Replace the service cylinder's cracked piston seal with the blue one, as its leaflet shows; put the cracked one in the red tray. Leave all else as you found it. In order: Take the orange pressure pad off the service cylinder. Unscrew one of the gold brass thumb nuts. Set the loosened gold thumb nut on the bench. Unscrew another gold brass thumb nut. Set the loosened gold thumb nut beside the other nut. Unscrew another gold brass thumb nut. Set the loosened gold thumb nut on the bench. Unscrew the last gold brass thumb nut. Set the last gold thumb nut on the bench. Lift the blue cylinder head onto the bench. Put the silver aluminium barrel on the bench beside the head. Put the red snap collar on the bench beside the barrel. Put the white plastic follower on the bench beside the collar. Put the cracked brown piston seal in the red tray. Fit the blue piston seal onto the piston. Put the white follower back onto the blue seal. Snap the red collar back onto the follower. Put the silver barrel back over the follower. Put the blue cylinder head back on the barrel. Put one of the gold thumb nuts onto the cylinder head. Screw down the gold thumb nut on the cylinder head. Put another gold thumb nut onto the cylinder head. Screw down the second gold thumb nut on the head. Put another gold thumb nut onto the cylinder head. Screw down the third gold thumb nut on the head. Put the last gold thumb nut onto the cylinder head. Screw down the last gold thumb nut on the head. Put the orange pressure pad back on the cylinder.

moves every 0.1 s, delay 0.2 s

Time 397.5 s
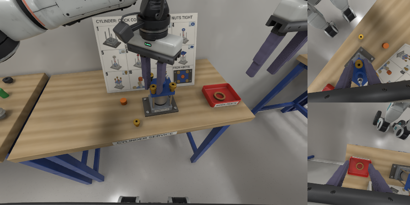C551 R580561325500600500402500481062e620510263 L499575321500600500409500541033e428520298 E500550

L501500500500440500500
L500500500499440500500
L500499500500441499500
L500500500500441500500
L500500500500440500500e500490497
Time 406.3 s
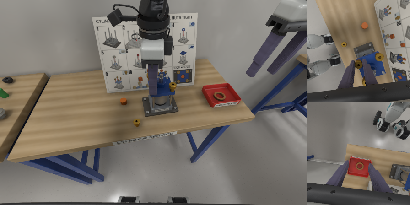C551 R580561325500600500402500481062e620510263 L498575321500600500514500599024e432497289 E500550

L500500500500560499500e496510505
L500500500500559500500
L500500499500559500500
L500500499500560500500
L500500499500560500500
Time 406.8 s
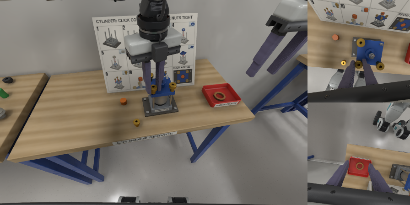C551 R580561325500600500402500481062e620510263 L498576321500600500595500531024e430503292 E500550

L500500499499559500500
L500500499499559500500
L500500499500560500500
L500500500499560499500
L500500500499560500500e499507502
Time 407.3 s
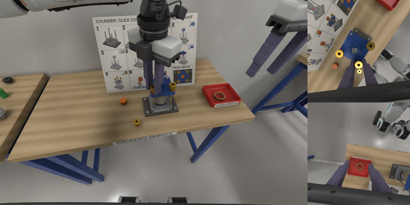C551 R580561325500600500402500481062e620510263 L499576321500600500569500428024e428510295 E500550

L500500500500559500500
L500500500500559500500
L500500500500560500500
L500500500499560500500
L500500500499559500500
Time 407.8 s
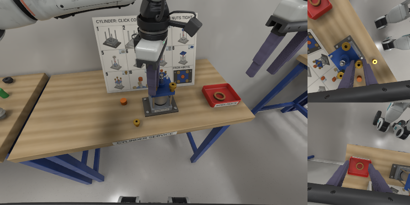C551 R580561325500600500402500481062e620510263 L499576321500600500465500406024e428515296 E500550

L500500500500559500500
L500500500500560500500
L500500500500560500500
L500500500499560500500e499503500
L500500500499560500500
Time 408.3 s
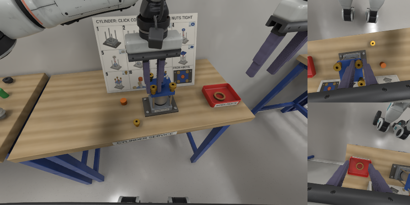C551 R580561325500600500402500481062e620510263 L499576321500600500402500480024e428519298 E500550

L500500500500560500500
L500500500500556500500
L500500500500536500500
L500500500500514500500
hold
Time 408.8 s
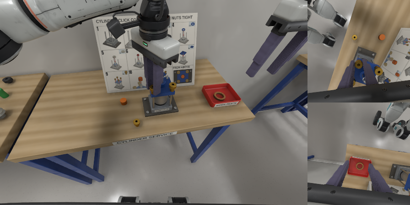C551 R580561325500600500402500481062e620510263 L499576321500600499442500581025e429522298 E500550

hold
L500500500500501500510
L500500500500501500509
hold
hold
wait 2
